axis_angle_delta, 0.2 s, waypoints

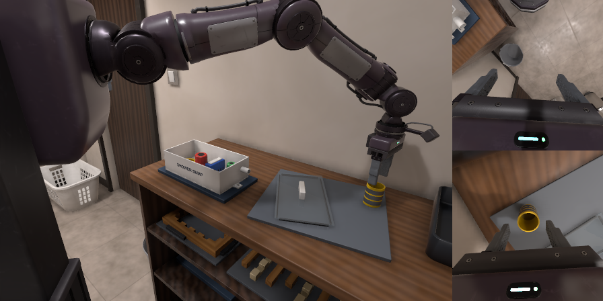R 83 -826 101, 0 0 -100, -52 86 0, 66. L 511 23 303, 0 0 -100, 0 100 0, 110. Base. Camera -477 -309 442, 91 -14 -38, -15 -99 0

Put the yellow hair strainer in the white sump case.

right position: 0.0 0.0 -1.1
left position: 0.0 0.0 0.0; rotation: -0.72 -0.69 0.03 0.1
base: 0.0 0.0 0.0
